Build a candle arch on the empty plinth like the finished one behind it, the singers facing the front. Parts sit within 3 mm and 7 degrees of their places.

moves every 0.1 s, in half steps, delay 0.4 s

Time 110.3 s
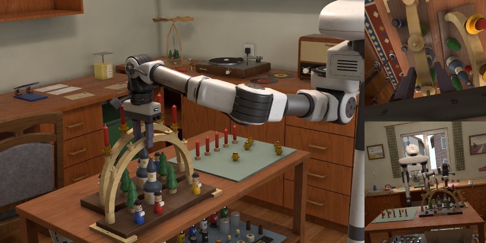C516 R467621612500600500424499565036e539576559

R500472500
R503450503
R509436509
R525446531
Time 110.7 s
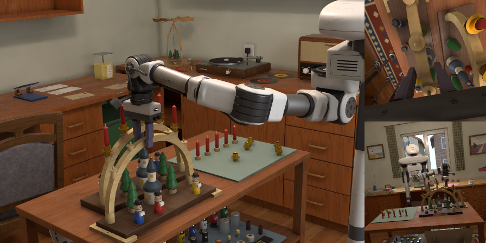C516 R467620612500600500424500565036e539576560

R540466555
R554488572
R562506580
R563518582
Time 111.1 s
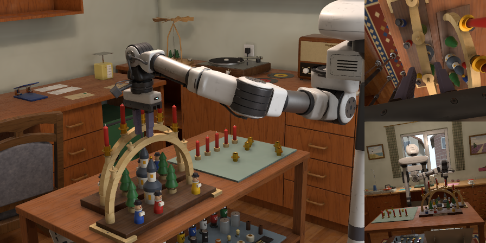C516 R469609613499600500424499565036e539570561

R563524582
R563530582
R563534582499500498500
R560536581
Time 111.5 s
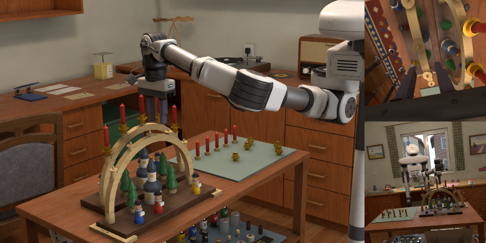C516 R481608629499600500424499565036e538568564

R559538579
R559540579
R559540579
R561542578
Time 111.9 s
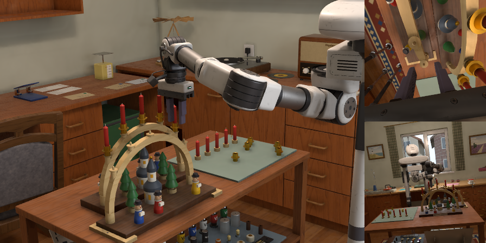C516 R494614648500600500424500565036e533569570

R561546578
R558546577
R556546576
R556550576
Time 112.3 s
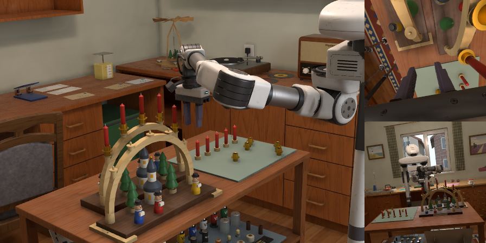C516 R507623665500600500424500565036e527570580

R556552576501500502500
R557552573
R556554571
R553558570
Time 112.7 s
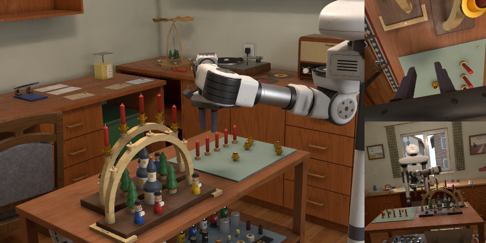C516 R520633682500600500424500565036e521573595

R550562568
R543560557500500500500
R532554543
R518542525
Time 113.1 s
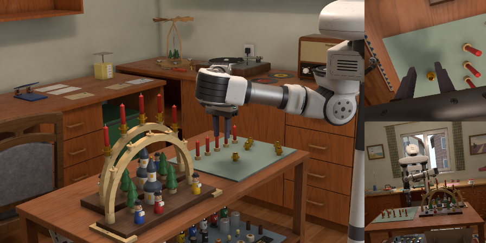C516 R531644696500600500424500565036e518576608

R509528511
hold
R500502500
hold
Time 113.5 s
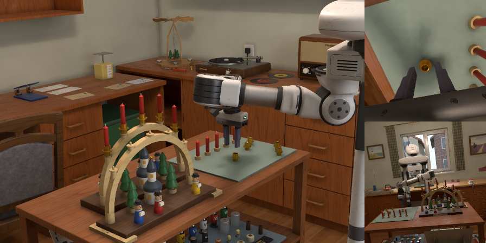C516 R541658709500600500424500565036e516583626

R500500500
hold
R504508500
R506514499
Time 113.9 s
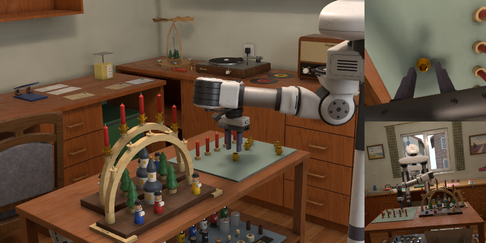C516 R542660710500600500424500565036e516584626

R506520499
R504522500
R503520501
R502516499
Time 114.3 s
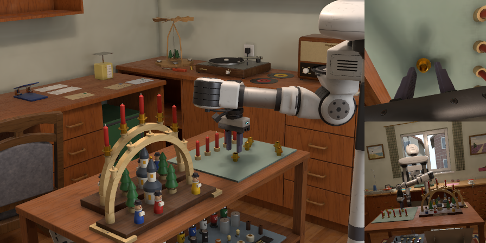C516 R542662710500600500424500565036e516585626

hold
R500502500
hold
R500500500500500500464
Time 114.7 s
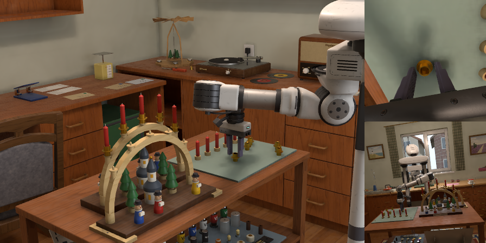C516 R543666710500600500424500565036e516587627

R500500500
hold
hold
hold
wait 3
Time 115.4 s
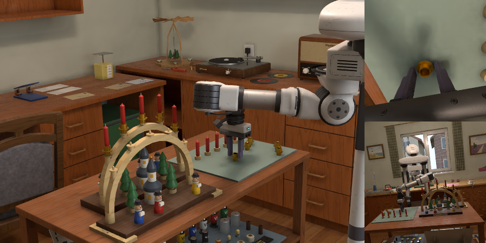C516 R543667710500600500424500565034e516587627

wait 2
R500484500
R498464496e500488489
R490436487
R481416478
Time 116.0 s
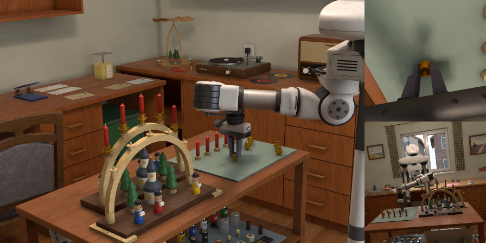C516 R543667710500600500424500565020e516587627

R470408463
R462412449
R453418440
R448426433
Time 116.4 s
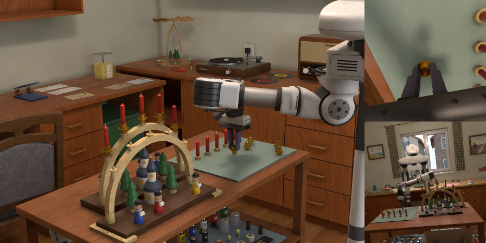C516 R541654708500600500424500565020e516581622

R445432430
R442438428
R440444424
R439448422
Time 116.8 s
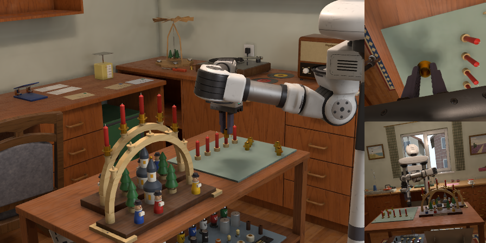C516 R531636695500600500424500565020e519572606

R437450423500500500500
R436454421
R436458419
R435460417
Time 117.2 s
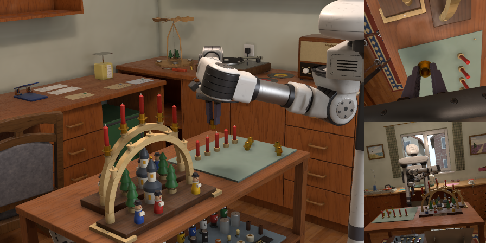C516 R518623678500600500424500565020e524568589

R435464417
R433466418500500500500
R432470416
R431472415
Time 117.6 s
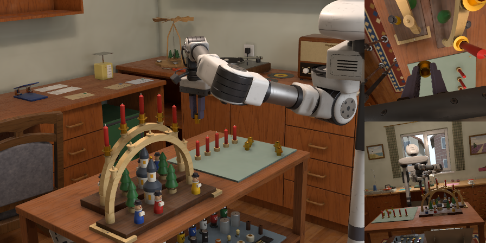C516 R504613660500600500424499565020e530567576

R433476414
R432478416e519484483
R431482415e522472486
R431484415500500500500e512484492
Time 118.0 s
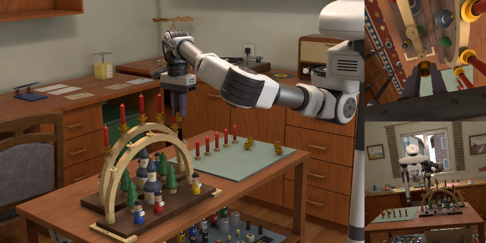C516 R489606642500600501424499565020e535568567

R431490413e503498497
R429496414
R430502415
R430510417
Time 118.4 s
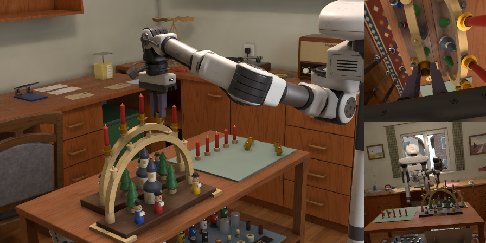C516 R474602623500600500424500565020e539564564

R430524417
R435538422
R449552439
R464560459
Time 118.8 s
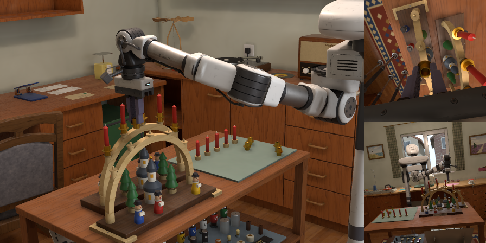C516 R461602606500600500424500565020e538565565

R480552480
R493534494
R500516500
hold
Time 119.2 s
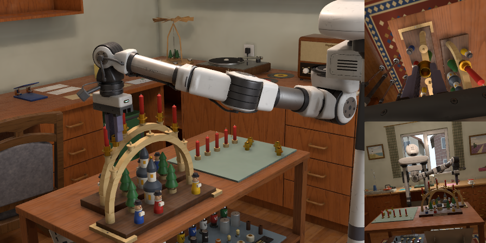C516 R448613589500600500424500565020e533572568

hold
R500512500
R501524497
R501530497
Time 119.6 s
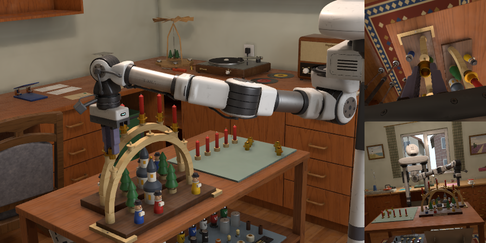C516 R447617588500600500424500565020e533574567

R499528498
R500524500
R500518500
hold
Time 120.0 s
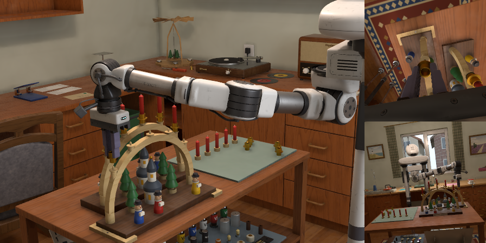C516 R447621588500600500424500565020e533576566

hold
R500502500
hold
R500502500500500500514
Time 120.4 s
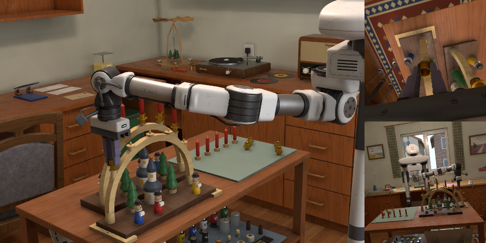C516 R447625588500600500424500565020e533578566

hold
hold
hold
hold
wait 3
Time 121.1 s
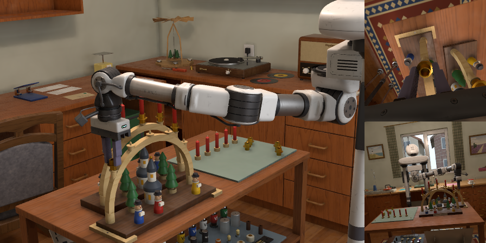C516 R447625588500600500424500565034e533578565

R500484500
R501464502
R512440512
R527424525
R548430544
R566450560
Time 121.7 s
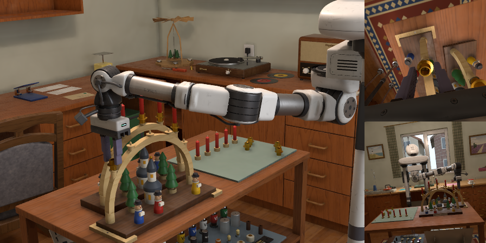C516 R447622588500600500424500565034e533576566

R574470572
R579486579
R580498581
R578506581
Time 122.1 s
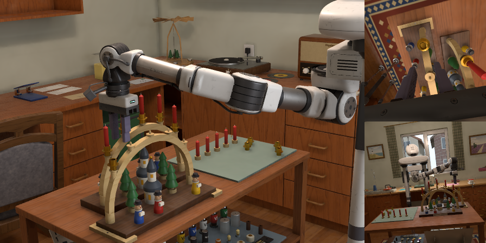C516 R457608597499600500424500565034e538569563

R576510582
R575514585
R573520586
R571522586
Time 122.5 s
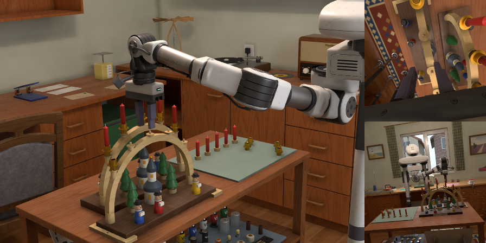C516 R474606615499600500424500565034e542567559

R571524586
R570526585
R566528584500500500500
R564528585
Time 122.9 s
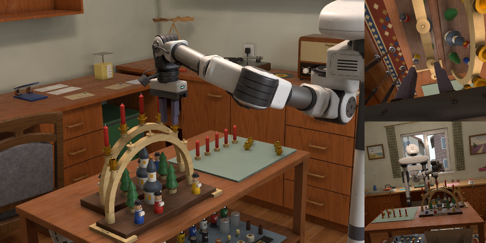C516 R490610633499600500424500565034e541566561

R565530587
R565532587
R562532586
R561534587
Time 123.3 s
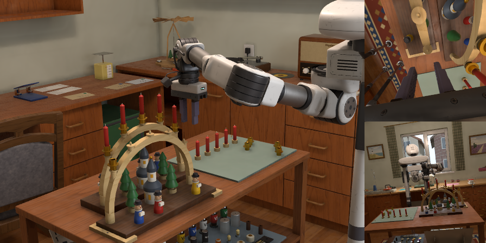C516 R505616652499600500424500565034e535565568

R559536588
R559536588
R559536588
R557538589
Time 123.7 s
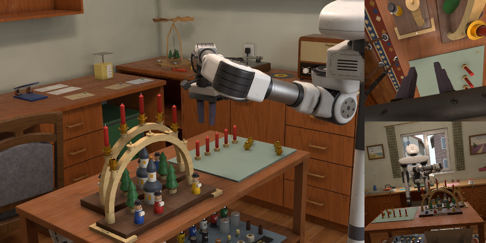C516 R519623671500600500424500565034e527565582

R553540590
R554540592
R553540590
R551542589
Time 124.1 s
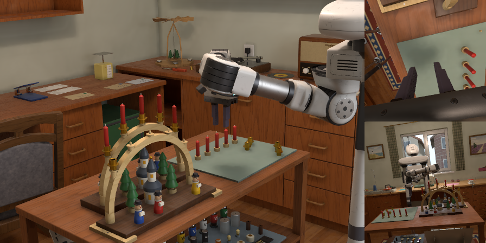C516 R531631691500600500424500565034e521566602

R551544589
R549546590
R546550589
R544552585
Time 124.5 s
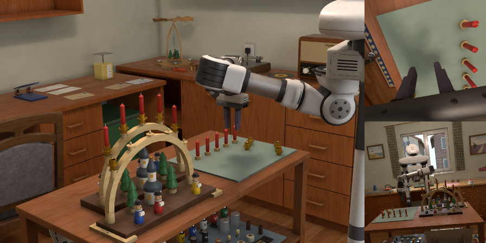C516 R541639708500600500424500565034e519568620

R540548576
R532544562
R518536540
R509526520
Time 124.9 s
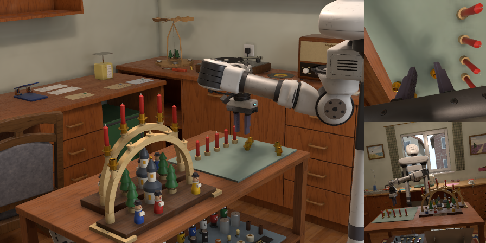C516 R553651730500600500424500565034e522576648

R503514507
hold
hold
hold
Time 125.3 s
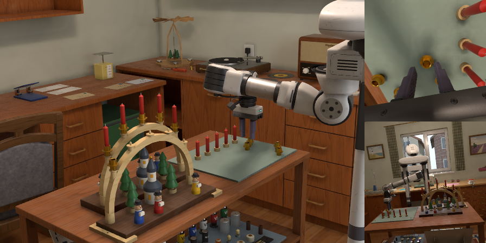C516 R557659740500600500424500565034e526581657

R497506499
R496516500
R496522500
R498524501
R500520500
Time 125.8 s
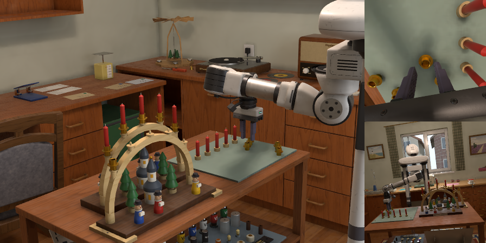C516 R558661740500600500424500566034e526582658

R500516500
hold
hold
R500500500500500500466
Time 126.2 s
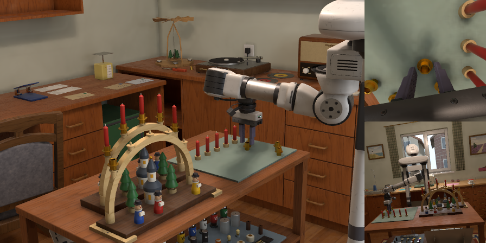C516 R557665740500600500424500566034e526584659

hold
hold
hold
hold
hold
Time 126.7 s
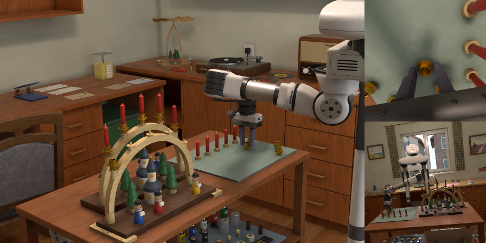C516 R557666740500600500424500566034e526585659

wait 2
R499486498
R496468495
R488444483
R478426466
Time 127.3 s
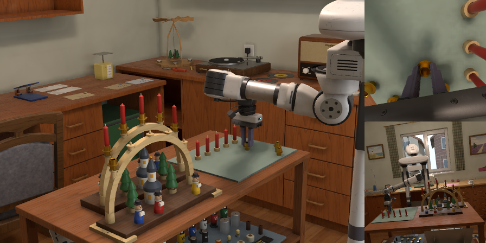C516 R557666740500600500424500566020e526585659

R465422450
R455428439
R451436430
R448442427
